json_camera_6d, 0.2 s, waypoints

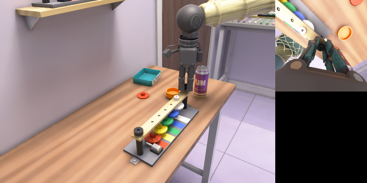R 178 -28 771, 6 87 50, 22 -50 84, 22. Camera 488, -6 -86 -50
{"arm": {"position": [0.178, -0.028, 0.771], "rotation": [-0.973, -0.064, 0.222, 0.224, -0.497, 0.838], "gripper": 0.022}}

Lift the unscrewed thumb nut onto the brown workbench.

{"arm": {"position": [0.163, -0.038, 0.755], "rotation": [-0.973, -0.065, 0.223, 0.225, -0.497, 0.838], "gripper": 0.000}}
